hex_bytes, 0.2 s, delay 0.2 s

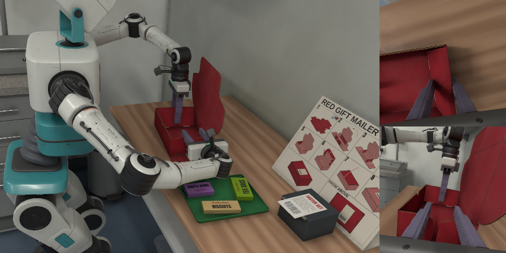R 78 670 1263, -31 10 95, 95 -5 31, 52. L 15 711 1457, 0 100 1, -29 -1 96, 38. Base. Camera 748, 5 45 89, 100 -10 0

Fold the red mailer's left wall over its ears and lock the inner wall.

80080080080080080091A8038417F17F18047FCD888007FE7FD
